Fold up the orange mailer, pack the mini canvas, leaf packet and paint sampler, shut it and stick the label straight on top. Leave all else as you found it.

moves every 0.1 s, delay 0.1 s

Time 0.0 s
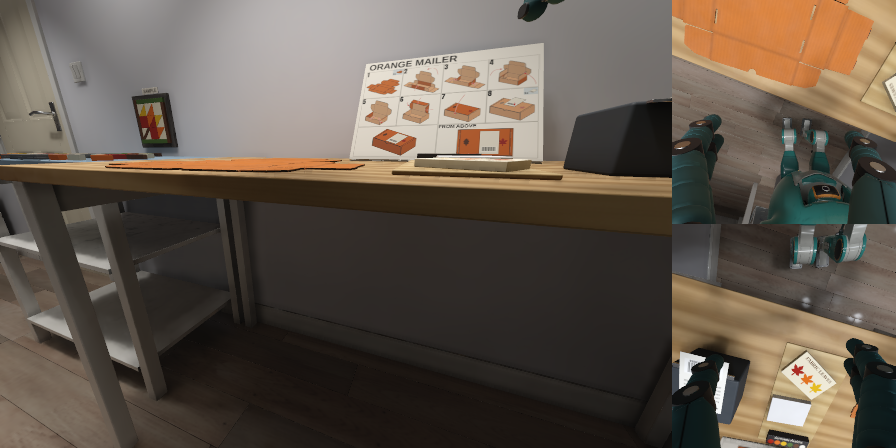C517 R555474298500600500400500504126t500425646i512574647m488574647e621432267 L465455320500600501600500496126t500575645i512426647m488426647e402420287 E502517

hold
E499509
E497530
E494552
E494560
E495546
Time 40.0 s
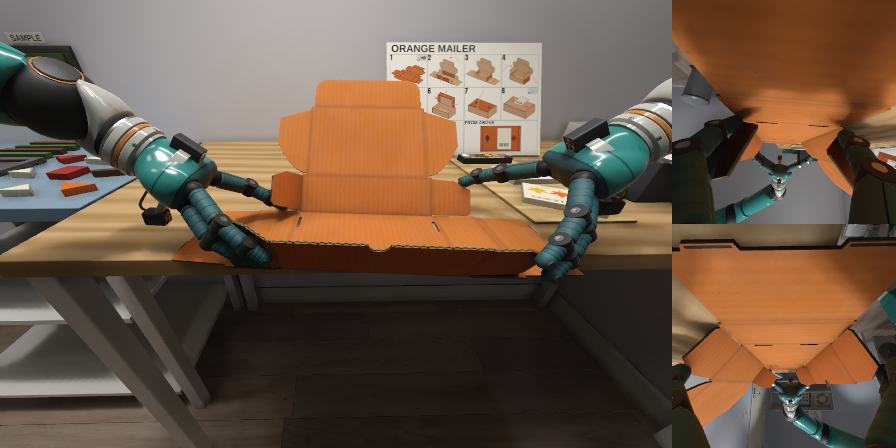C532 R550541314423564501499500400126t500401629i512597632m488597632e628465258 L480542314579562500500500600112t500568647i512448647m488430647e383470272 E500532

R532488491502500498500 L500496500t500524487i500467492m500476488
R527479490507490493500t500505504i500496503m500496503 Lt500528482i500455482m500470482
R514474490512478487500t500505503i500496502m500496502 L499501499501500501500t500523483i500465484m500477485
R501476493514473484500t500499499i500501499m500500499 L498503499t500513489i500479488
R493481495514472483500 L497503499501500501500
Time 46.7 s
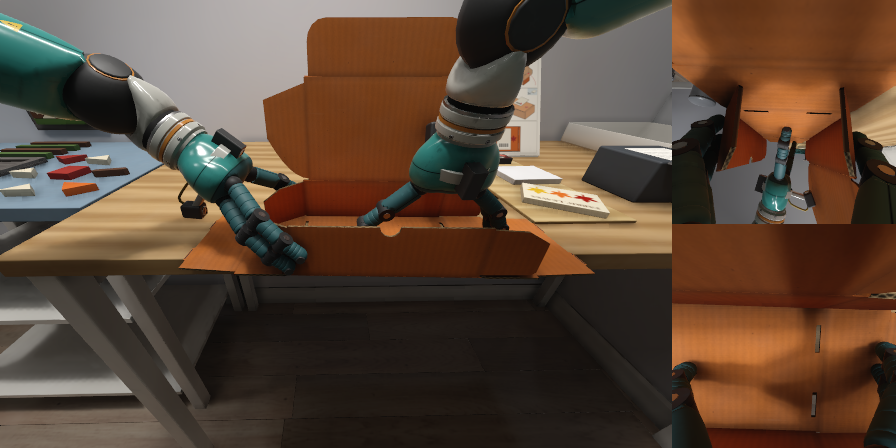C532 R533549317501598521600498506126t500405632i512594634m488594633e598460286 L490541315579562495507500600126t500578643i512431647m488429647e390472278 E500532

Rt500513507i500503498m500490505 Li500505501
Rm500491505 L501501502t500501499i500505501m500497498
R503509498t500512507 L499502501i500505502m500497499
R507490495497501502500t500512507m500492505 Li500505501
R513471492495506505500t500511506 L500503502i500504501m500498499
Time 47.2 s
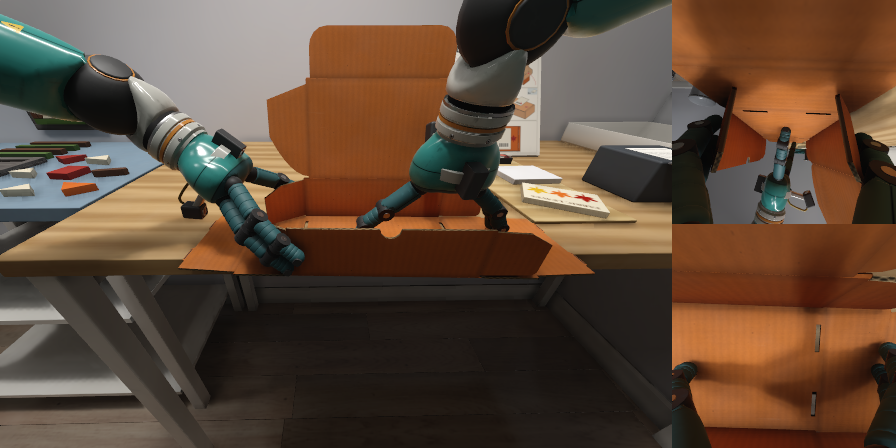C532 R533549316501598520600498506126t500408633i512597632m488593634e598460286 L490541315579561494507500600126t500582641i512428646m488423645e390472278 E500532

R523457491493514509500t500499500m500499501 L500502501t500500501
R534456489489519512500t500490494m500507496
R542463488486523514500t500488493m500509495e543479458 Lt500499501
R544471490484526515500e539484456
R538483495484527516500t500496497
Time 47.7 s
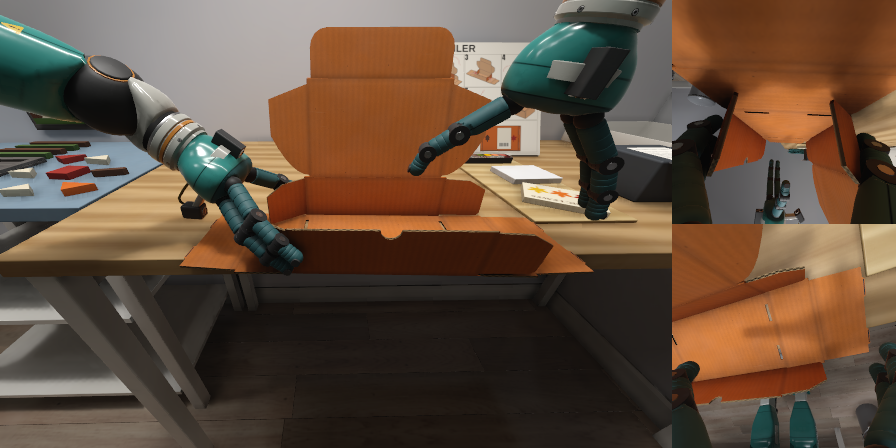C532 R549528310485599504594515471126t500405632i512597632m488595634e617449271 L490541315579562495507500600126t500584641i512429646m488421644e390472278 E500532

R531495499484527516500
R526504502483527516500m500501499
R523507504483527516500
R520510504484528516500 Li500503501
R517512503484528516500
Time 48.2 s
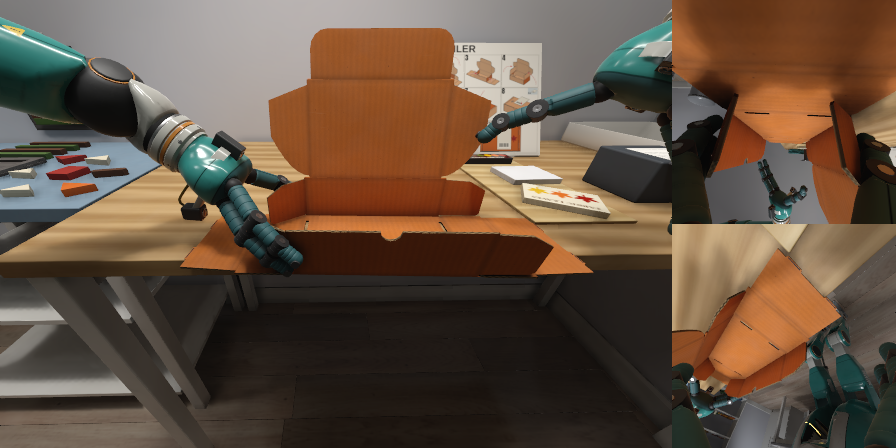C532 R564527309454588491559523423126t500403630i512597632m488597632e629450255 L490542315579562495506500600126t500584641i512429646m488421644e390472278 E500532

R512516504484527516500
R506522505484527516500
R495529507484528516500
R487532507485525515500
R490521504491515509500e498514505
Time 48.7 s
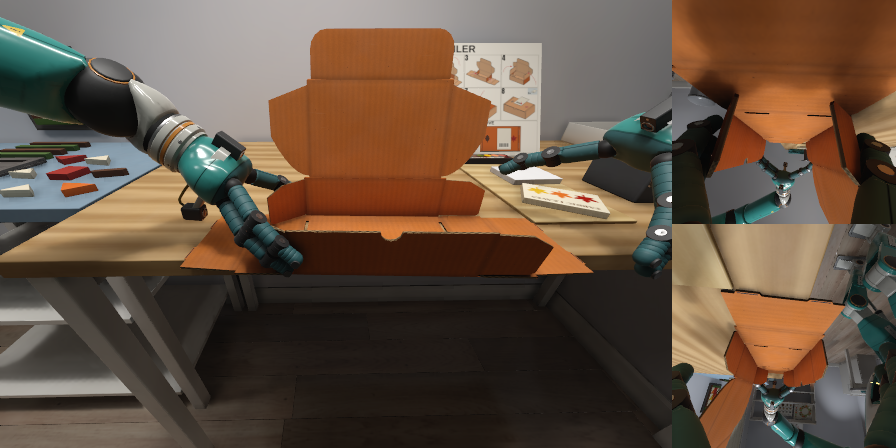C532 R565538312427568499506504400126t500403630i512597632m488597632e632459251 L490542315579562495506500600126t500584641i512429646m488421644e390472278 E500532

hold
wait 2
R500501500
hold
L500501499
L500502498
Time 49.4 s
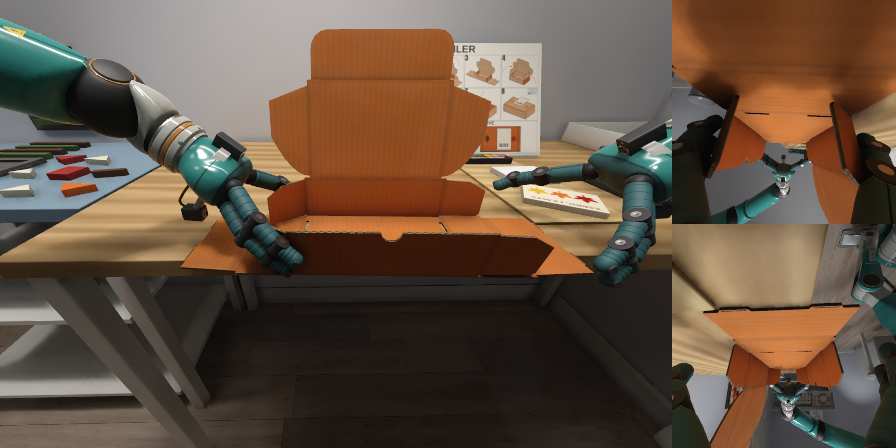C532 R564541313423564502497500400126t500403630i512597632m488597632e631463253 L490542315579562495507500600126t500584641i512429646m488421644e390472278 E500532

hold
hold
hold
R493500500t500507506i500492505m500492505
R487501501t500512509i500487508m500487508
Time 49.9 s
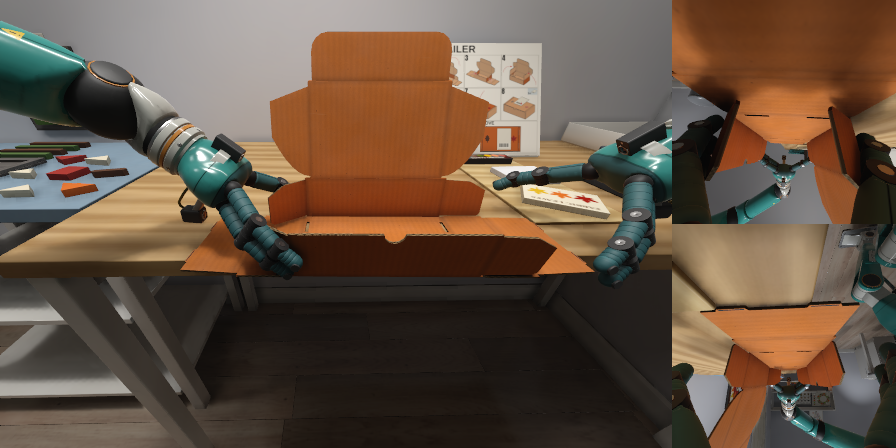C532 R564541313423564502497500400126t500403630i512597632m488597632e631463253 L490542315579562495507500600126t500584641i512429646m488421644e390473277 E500532

R485501501t500512509i500488508m500488508
R485501500500499500500t500512508i500489507m500489507
R485501500t500510507i500489507m500489507
R486501501t500510506i500489506m500489506
R492500501t500510503i500489504m500489504
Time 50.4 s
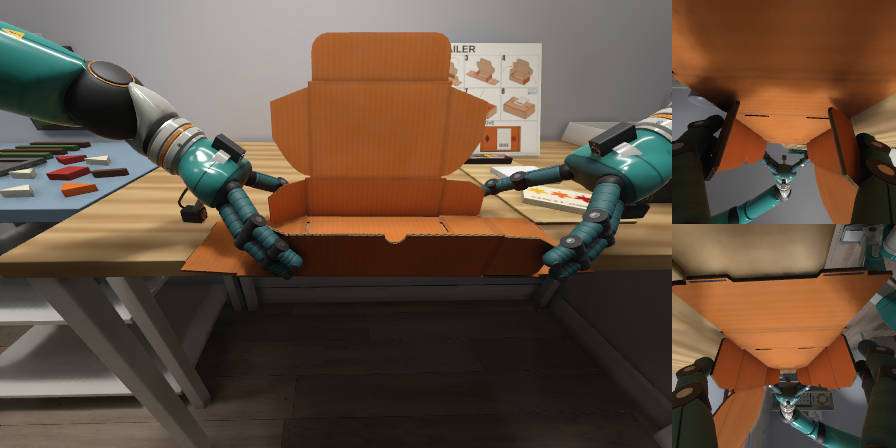C532 R556542313424564501498500400126t500419642i512581642m488581642e630464255 L490542315579562495507500600126t500584641i512429646m488421644e390473277 E500532

Rt500496497i500489502m500502499
R501500499i500489501
Ri500487500
R501499500t500504502i500496501m500489504
Rt500520508i500491503m500478507 L500500500
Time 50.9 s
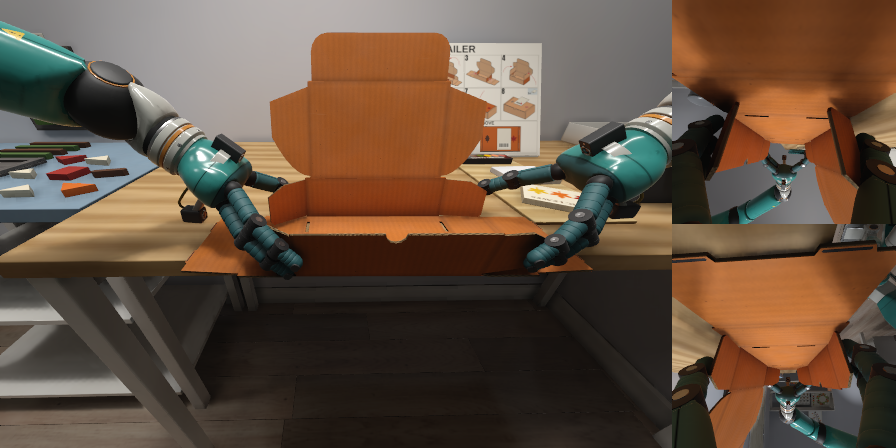C532 R554542313423564501498500400126t500418641i512564646m488579643e629464256 L490542315579562495506500600126t500584641i512430646m488421644e390473277 E500532

Rt500533510i500484504m500469508
R499500500t500530507i500477503m500473504
R498500500t500525504i500477499m500474500
Rt500518502i500483498m500477498
R498500500t500517497i500486496m500480496
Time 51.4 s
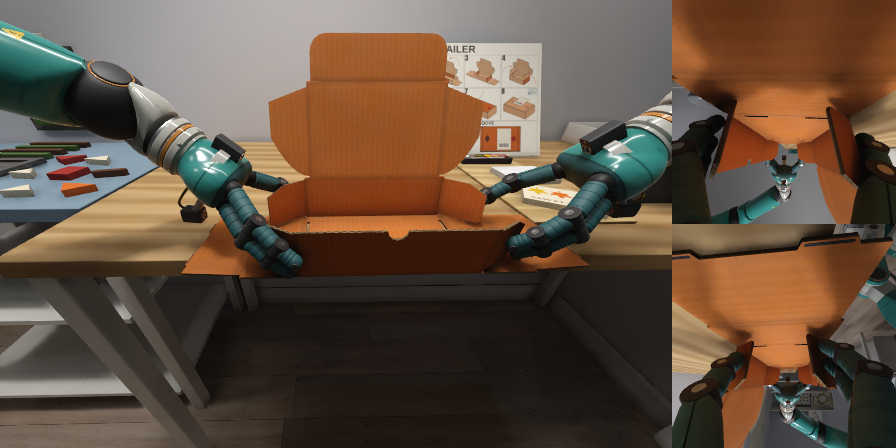C532 R554541313424564501498500400078t500450651i512542650m488548651e629464256 L490542315579562495506500600126t500583641i512430646m488421644e390473277 E500532

R498500500t500517493i500487496m500483495
R497500500t500516492i500486496m500485495
R496500501t500503497i500499500m500496499
R495500501t500491500i500512502m500509501
R495500500t500485501i500518502m500518502
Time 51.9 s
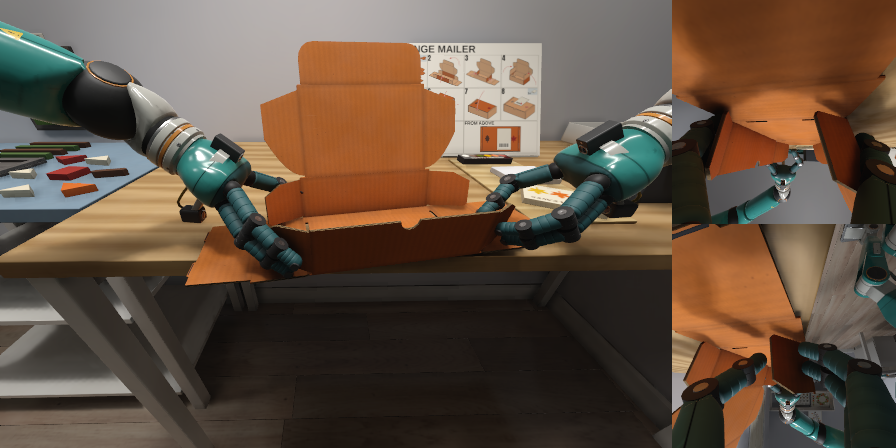C532 R553541313424564501498500400034t500473645i512523645m488526645e629464256 L489542315579562495506500600126t500584641i512431646m488421644e390473277 E500532

Rm500517500
Rm500513500
L500500500500500500500
R499500500m500499500
R497500500m500494500
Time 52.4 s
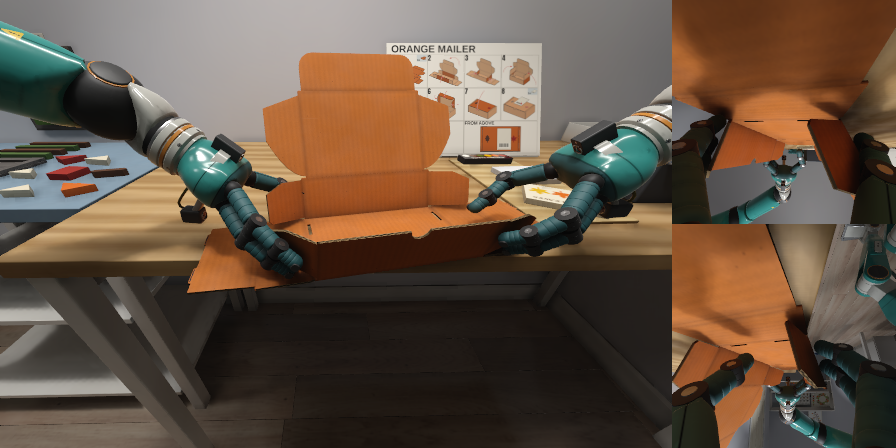C532 R552541313423564501498500400068t500459646i512540647m488547647e629464257 L490542315579561495506500600126t500583641i512431646m488421644e390473277 E500532

R495500500
R494500501m500494500
R494500501m500494500
R493500500m500494500
R491500500m500494500
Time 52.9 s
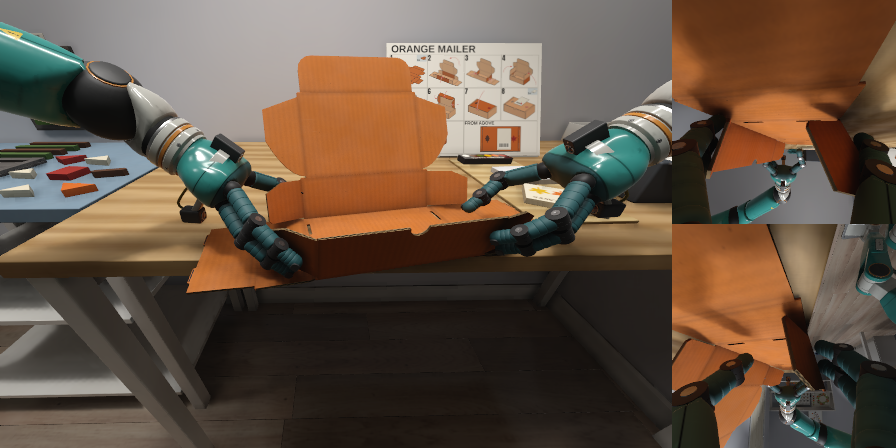C532 R549541313424564501498500400067t500458646i512540647m488544647e628464258 L490542315579561495506501600126t500583641i512431646m488421644e390473277 E500532

R491500501m500494500
R487500501
R482500501
R478500501m500495500
R477500501
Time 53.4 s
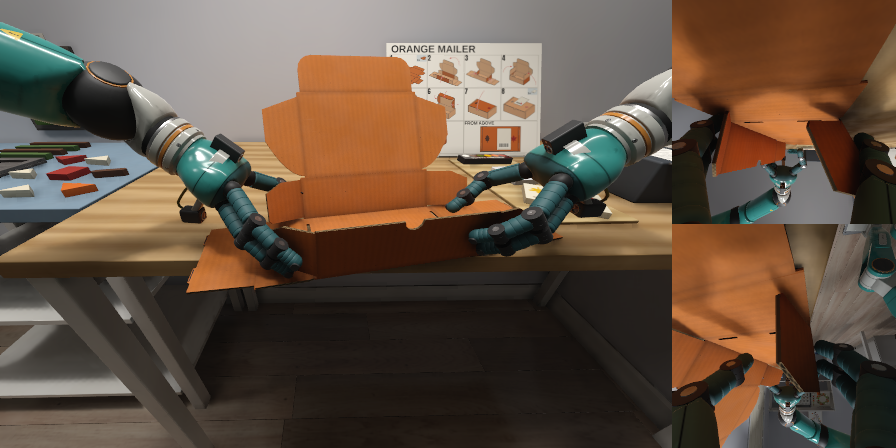C532 R543541313424564501498500400066t500458646i512540647m488542647e626465261 L489542315579561495506501600126t500583641i512431646m488421644e390473277 E500532

R483500501m500494500
hold
Lt500493504i500492499m500502502
R500500501 Lt500492505
Lt500491505m500502501
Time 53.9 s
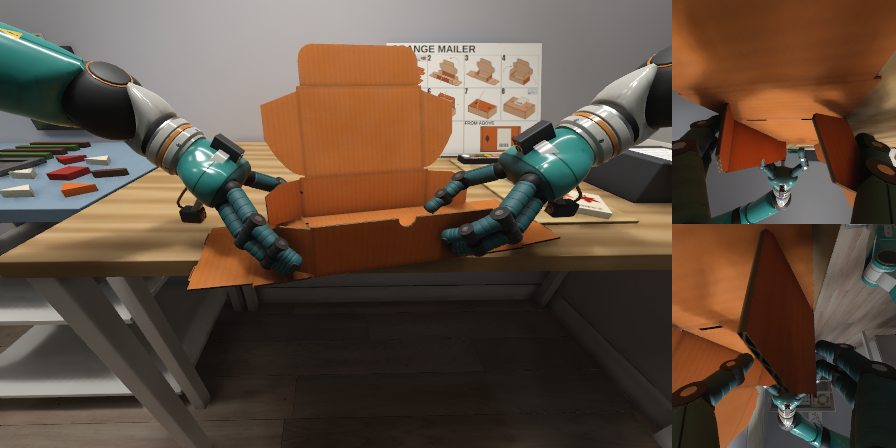C532 R536541313424565501499500400065t500458646i512541647m488541647e624465264 L489542315579561495506500600126t500583641i512429646m488421644e390473277 E500532

Lt500492504
Lt500493503
Lt500494502
hold
hold
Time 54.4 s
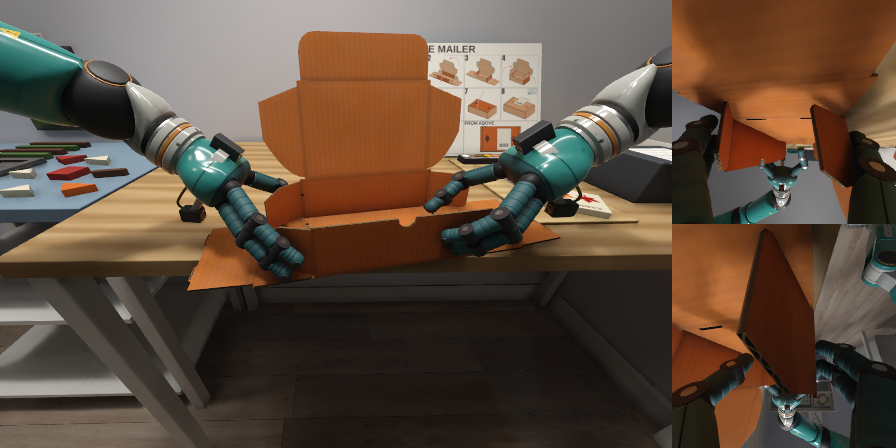C532 R536542313424565501499500400065t500458646i512541647m488541647e624465264 L489542315579561496505500600126t500577645i512423645m488424645e390472277 E500532

hold
R500500500t500505500i500495500m500498500 Lt500497501
R500500498m500499500
R500500497t500505500i500499500m500499500 Lt500498501
R500500497t500505500i500501500m500500499
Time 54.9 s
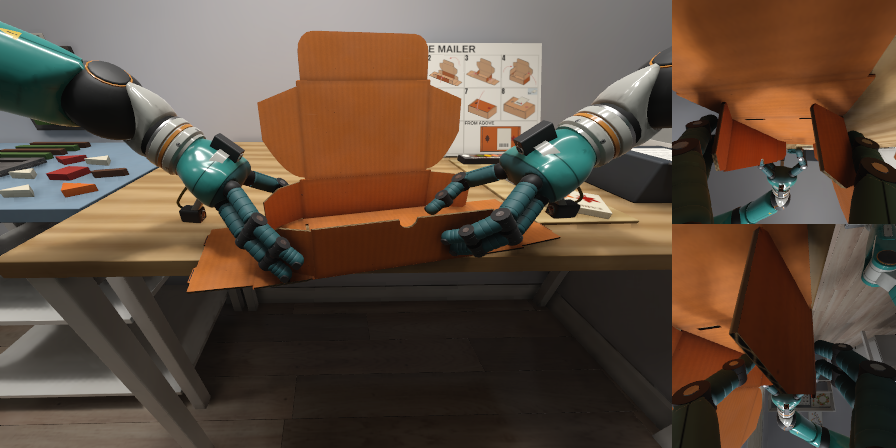C532 R536542312424565501498500400061t500462646i512539647m488541647e624465264 L489542315579561495506500600126t500575645i512423645m488423645e390472277 E500532

R500500497t500505500m500499500 Lt500499500
R500500497t500505500m500499500 Lt500499500
R500500497t500505500m500499500 Lt500501500
R500501497t500505500m500499500 Lt500501500
R500501497t500505500
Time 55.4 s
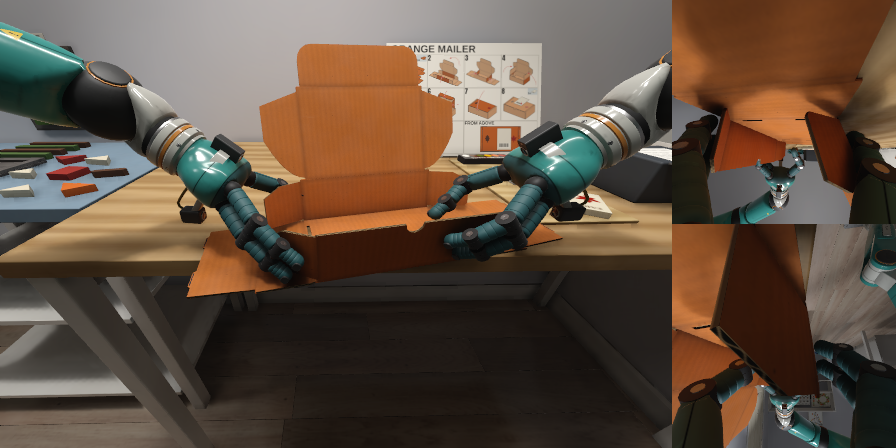C532 R536541311424565501498500400055t500469646i512540647m488542646e625464263 L490542315579561495506501600126t500577644i512423645m488423645e390473277 E500532

R500500497t500506500
R500500496t500506500
R500500496t500506500
R500500497t500506500 Lt500500499
R500500497t500506500 Lm500501501
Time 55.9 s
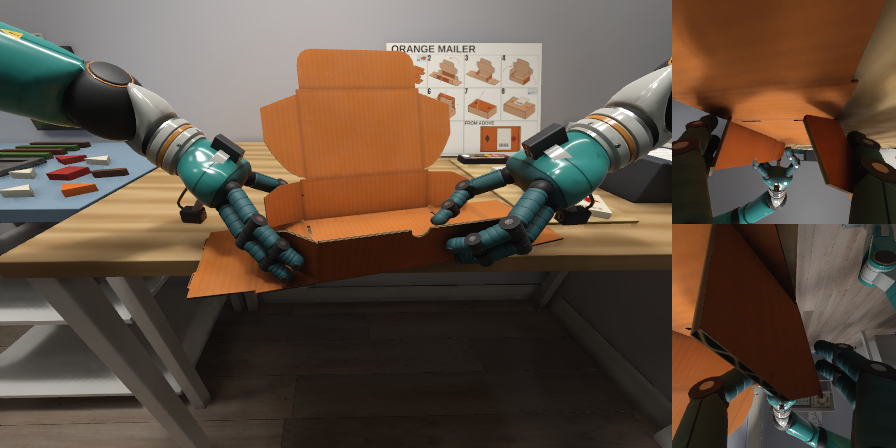C532 R536542309424565501498500400046t500478646i512540647m488542646e625464262 L490542315579561495506501600126t500577644i512423645m488423645e390473277 E500532

R500500497t500506500
R500500496t500506500
R500500496t500506500 Lm500502501
R500500497t500505500 Lt500499501
R500500497t500506500 Lt500498502m500503501
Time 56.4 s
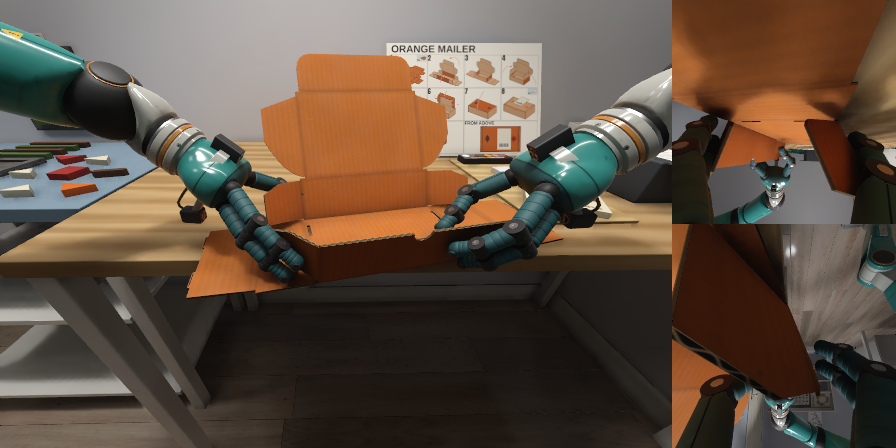C532 R536541307424565502498500400037t500487646i512540647m488541646e626464261 L490542315579561495506501600126t500577643i512423645m488422645e390473277 E500532

R500500496t500505500 Lt500497502
R500500496t500506500 Lt500496502
R500501497t500504498i500496500m500496500
R500501498t500512494i500488499m500488499
Rt500501500i500495500m500495500 Lt500497501
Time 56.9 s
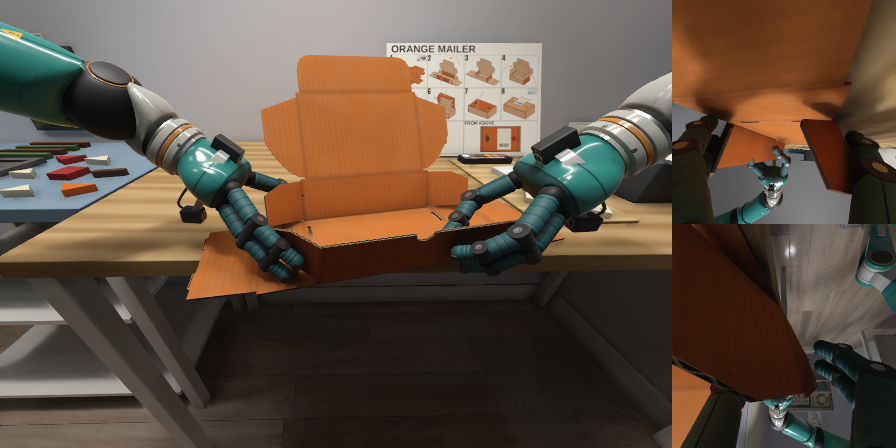C532 R536542305424565501498500400027t500495645i512538647m488540646e626463260 L490542315579561495506500600126t500575645i512423645m488423645e390473277 E500532

Ri500495500m500495500 Lm500503501
Ri500495500m500496501
Ri500495500
Ri500495500m500495500
Ri500495500m500500499 Lt500498501
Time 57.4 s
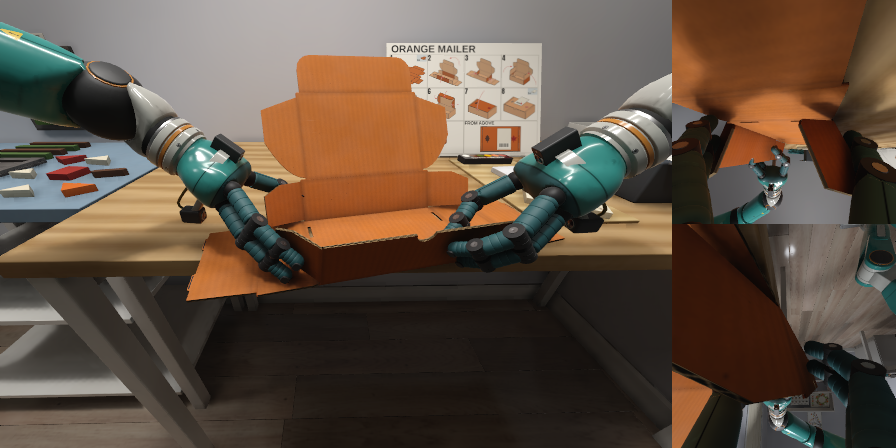C532 R536542305424565501498500400018t500495645i512529647m488532647e626463260 L490542315579561495506500600126t500574645i512423645m488423645e390473277 E500532

Ri500495500m500501500
Ri500495500m500501500
Ri500495500 Lt500498501
Rt500502500i500499500m500498500
Rt500512494i500490497m500489498
Rt500521487i500482494m500481495
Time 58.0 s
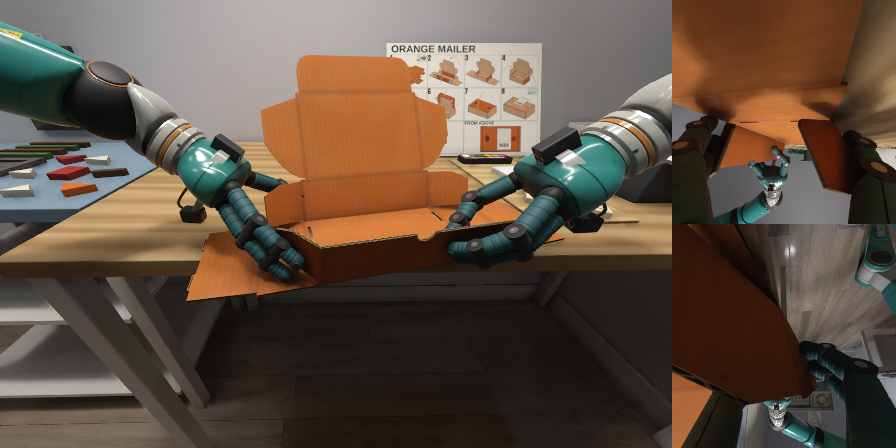C532 R536542305424565501498500400015t500495645i512523647m488532647e626463260 L490542315579561495506500600126t500574646i512423645m488424645e390473277 E500532

Rt500524483i500478491m500478493
Rt500516488i500483493m500483495
Rt500514491i500485495m500486496
Rt500517489i500482494m500482495 L501501499t500505496i500494496m500494496
Ri500482493 L503502497t500516489i500486490m500484489
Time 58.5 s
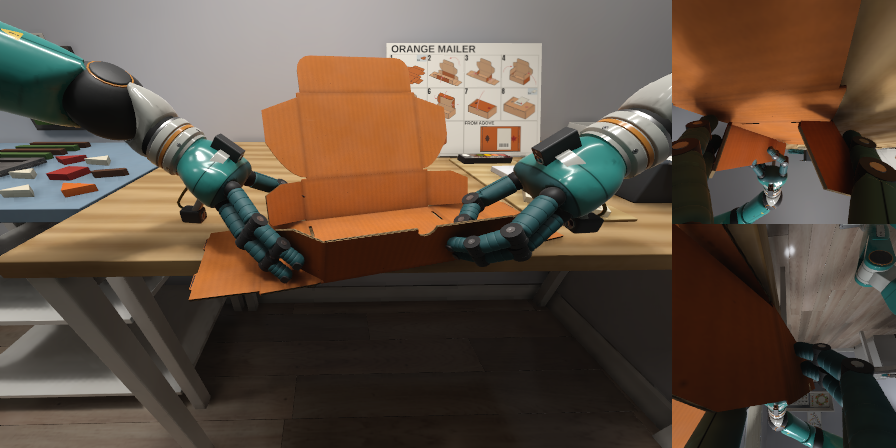C532 R536542305424565501498500400000t500505640i512517645m488524645e626463260 L490542315579561495506500600126t500573646i512423645m488424645e390473277 E500532

Rt500518488 L504503495500499501500t500527480i500477485m500472481
Rt500519487i500482493m500482494 L504502495t500525479i500479486m500478485
L504502495501499501500t500519483i500487491m500488492
L504503495501498501500t500510490
R499500499 L503503496t500508492
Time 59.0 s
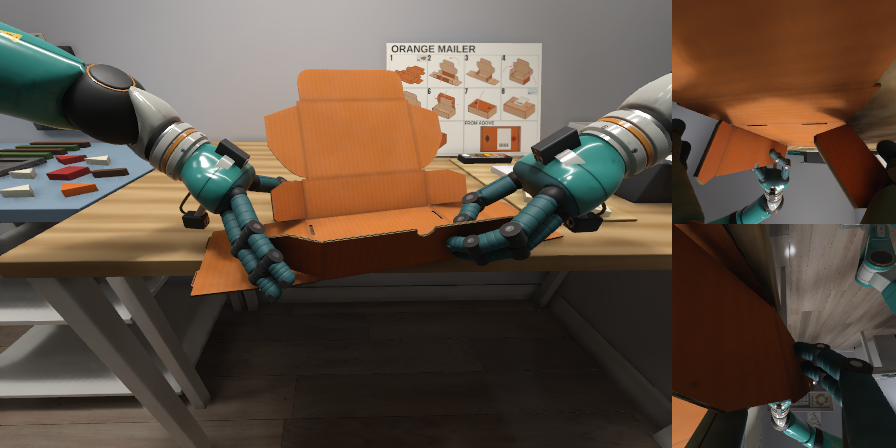C532 R536542305424565501498500400000t500506641i512517645m488524645e626463260 L492543313578562496505500600126t500599627i512399630m488400630e390472278 E500532

R497500498500502500500 L500501498t500507493
R495500497500503501500 L498500501t500508493
R493499496500504501500 L497501502
R491500495500504500500 L496501503500499501500
R490500495500505500500 L496501503t500507493
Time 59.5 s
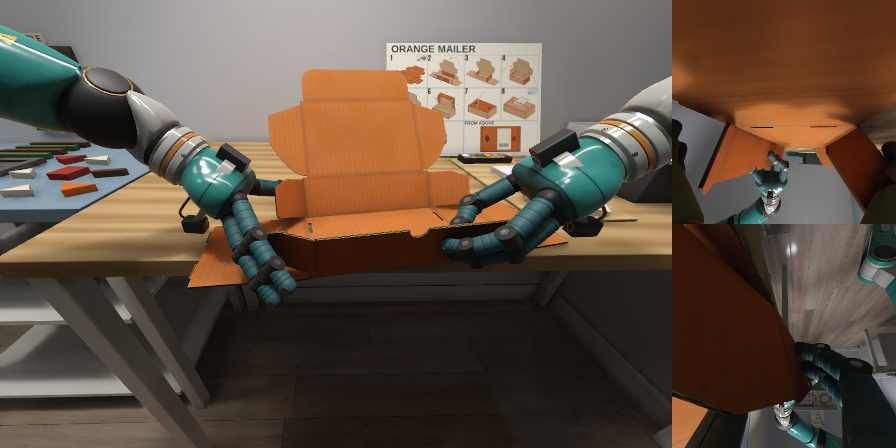C532 R534542304423564504495500400000t500506641i512517645m488524645e626463260 L491544312578563498503500600126t500602626i512399629m488399629e390472278 E500532

R489500494500505500500 L496501502
R488500493500505500500 L496502502501500500500
R488500493500505501500t500517488i500481492m500481494 L496501503
R488500494499505501500 L496501503501499501500
R489500494499505500500 L496501502
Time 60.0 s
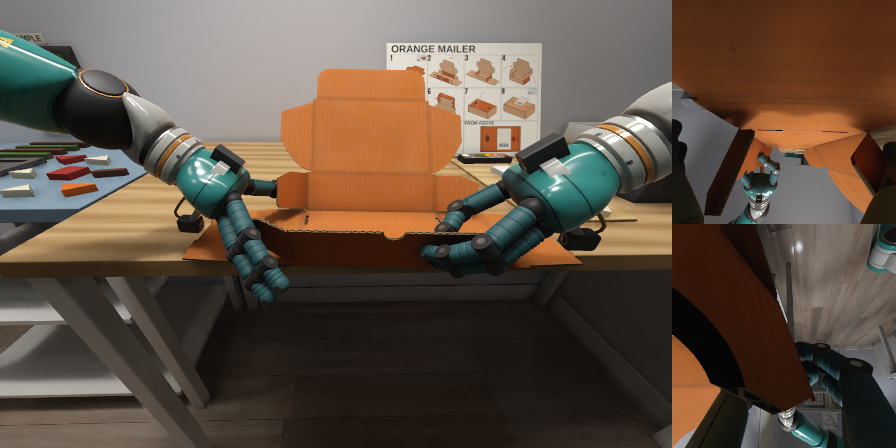C532 R528542301424564511486500401000t500506641i512517645m488524645e625460263 L489545314577563499502499600126t500602625i512399629m488399629e389472277 E500532

R489499495500505500500 L496501502
R491500495500504500500 L497501502500499500500
R493500496500503501500 L498501501
R495500497500502501500 L498501500
R498500499
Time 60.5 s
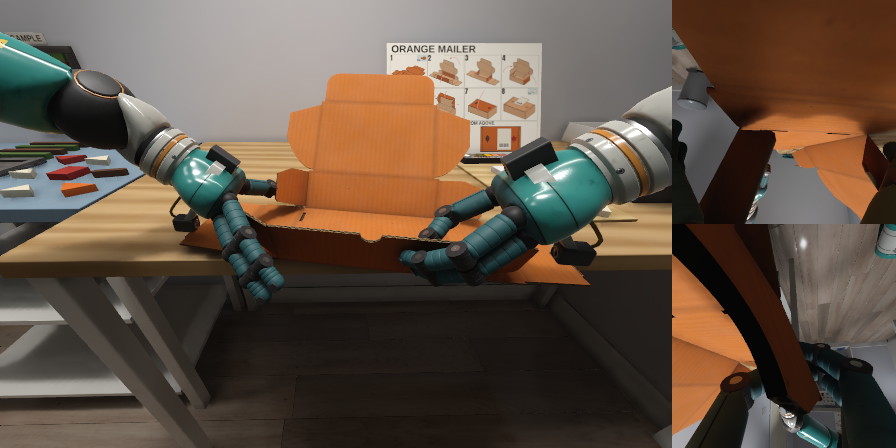C532 R523542298425564517478500402000t500506641i512517645m488524646e619454268 L487545315577564500501498600126t500602625i512399629m488399629e389471276 E500532

hold
hold
L488495504
L475491507
R500500500500498500500 L470493504t500503497
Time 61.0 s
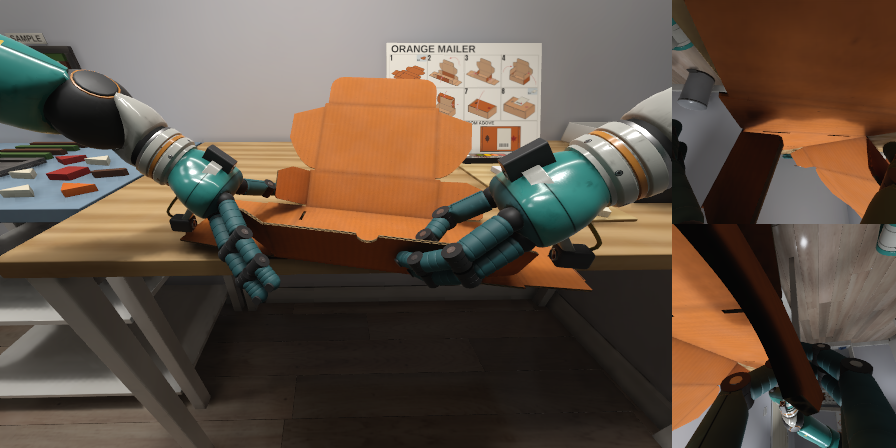C532 R522542298425564517478500403000t500506641i512517645m488524646e619453269 L485545315577564500501498600126t500602625i512399629m488399629e387471275 E500532

R500501501500496500500 L470497498t500501499
R500501501500496500500 L471500496500501500500t500500499
R501501501500496500500 L474501495t500501499
R501501501500495500500 L484501497t500501499
R500501501500495500500
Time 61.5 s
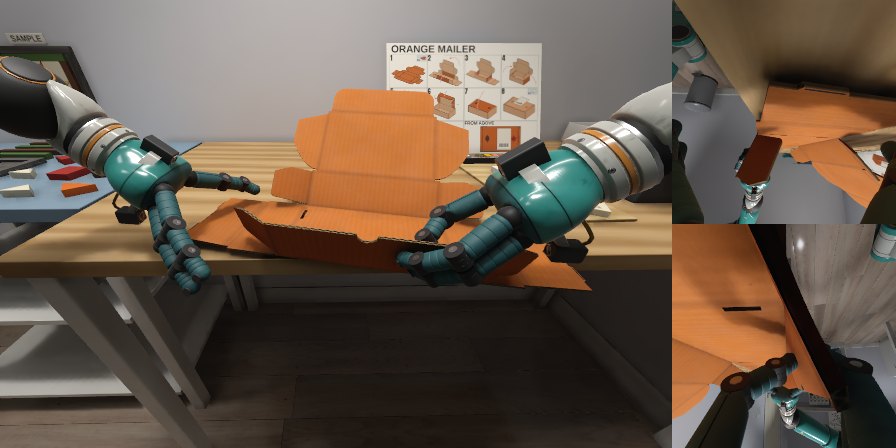C532 R522542298425565513484500401000t500507641i512517645m488523646e620457268 L469543315577564500501498600126t500601626i512399629m488399629e379470267 E500532

R500501501500495500500 L500500500
R500501501500495500500
R500501500500495501500
R500501500500495501500t500516490i500480492m500481493
R500501501
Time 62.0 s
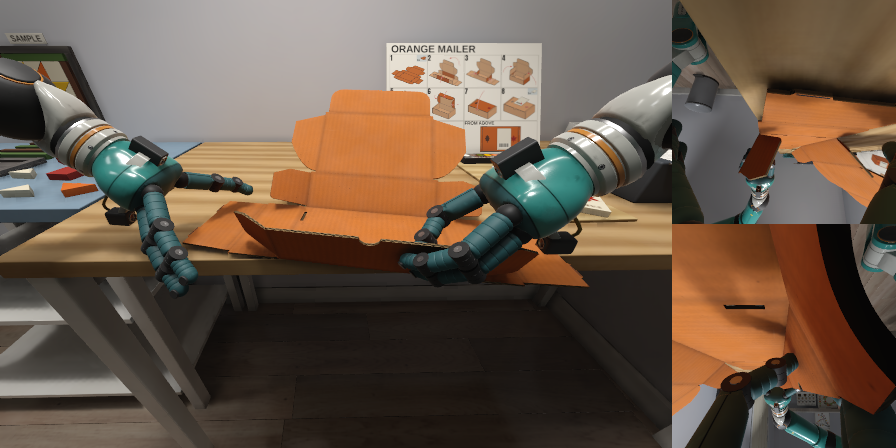C532 R522542299424564505493500400000t500507640i512518645m488523646e621461267 L468543315577564500502498600126t500602626i512399629m488399629e378470266 E500532

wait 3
Rt500512492i500484494m500485495
Rt500504497i500494498m500495498
Rt500499500i500501500m500501500
Rt500498500i500502500m500502500
Rt500497500i500503500m500503500
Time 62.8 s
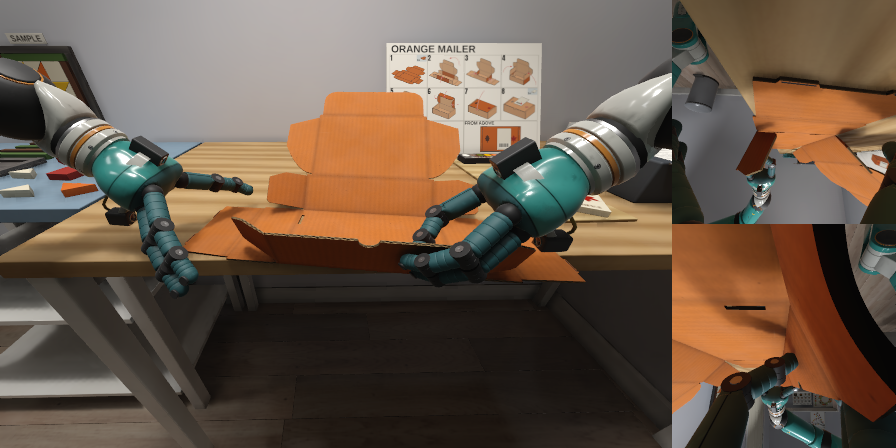C532 R522542299424564503495500400000t500506641i512519646m488525646e622462267 L468543315577564500502498600126t500602626i512399629m488399629e378470266 E500532

Rt500496500i500503500m500504500
Rt500479502i500513500m500512500
Rt500468504i500520501m500519500
Rt500466504i500526501m500524500
Rt500464502i500527500m500527500
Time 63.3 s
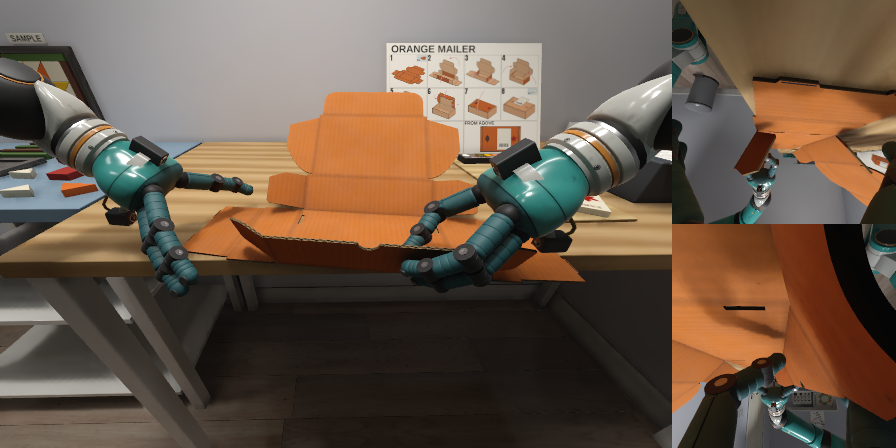C532 R522543299423564503496500400029t500487644i512531646m488536647e622463267 L468543315577564500502498600126t500602626i512399629m488399629e378470266 E500532

Rt500465500i500528499m500523500
Rt500466499i500524499m500524497
Rt500469499i500525494m500528490
Rt500475496i500527488m500530485
Rt500475489i500531483m500527484
